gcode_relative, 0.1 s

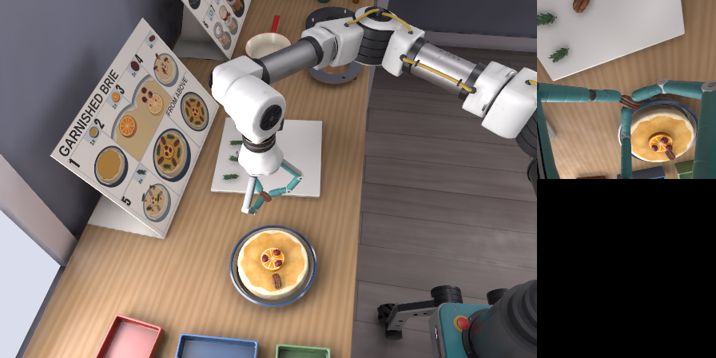R 630 -156 54, 0 0 -100, -64 77 0, 17, tips 0 -15 166, 13 7 167, -14 7 167. Camera 548 341 841, 8 -58 -81, -100 -8 -5

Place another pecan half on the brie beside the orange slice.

G91 G1 X-3.3 Y17.4 Z-0.1 A0.0 B0.2 C-5.2 S2.3
